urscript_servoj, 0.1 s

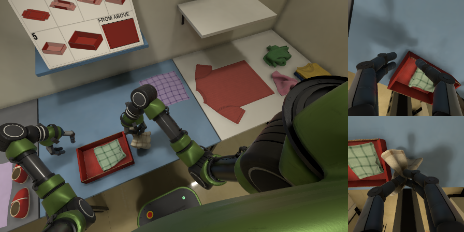R joints -21 8 113 38 -103 124, 456 -12 149, 0 0 -100, 4 -100 0, 0, tips 0 -10 145, 12 2 146, -12 2 146. L joints 20 14 98 41 -103 108, 543 313 110, 0 0 -100, 43 -90 0, 40, tips 0 29 146, 12 -27 147, -12 -28 147. Torso joints 653. Base. Camera 94 -34 842, 46 -20 -86, -41 -91 0
servoj([-0.3621, 0.1437, 1.9694, 0.6716, -1.7963, 2.1589]) # right
rq_move(255) # right
set_thumb([0.000, -0.010, 0.145]) # right
set_index([0.012, 0.002, 0.146]) # right
set_middle([-0.012, 0.002, 0.146]) # right
servoj([0.3539, 0.2458, 1.7064, 0.7196, -1.8047, 1.8846]) # left
rq_move(174) # left
set_thumb([0.000, 0.029, 0.146]) # left
set_index([0.012, -0.027, 0.147]) # left
set_middle([-0.012, -0.028, 0.147]) # left
set_torso([0.653])
set_base([0.000, 0.000, 0.0000])

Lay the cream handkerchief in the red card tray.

servoj([-0.3648, 0.1452, 1.9685, 0.6706, -1.7950, 2.1596]) # right
set_thumb([0.000, 0.006, 0.137]) # right
set_index([0.012, -0.010, 0.140]) # right
set_middle([-0.012, -0.008, 0.140]) # right
servoj([0.3566, 0.2471, 1.7039, 0.7204, -1.8050, 1.8831]) # left
rq_move(173) # left
set_thumb([0.000, 0.030, 0.146]) # left
set_index([0.012, -0.028, 0.146]) # left
set_middle([-0.012, -0.028, 0.146]) # left
